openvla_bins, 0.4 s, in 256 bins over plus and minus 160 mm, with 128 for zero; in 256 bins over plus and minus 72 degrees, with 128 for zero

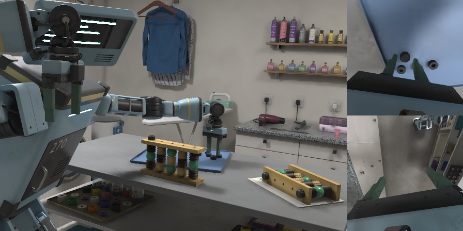R -257 -7 910, -4 99 16, 22 -14 96, 110. L 193 174 1888, -4 99 14, -78 -12 61, 42. Base. Camera 1338, 4 -99 -15

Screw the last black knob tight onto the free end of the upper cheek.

128 128 128 128 128 128 255 127 143 131 128 128 128 96 128 128 128
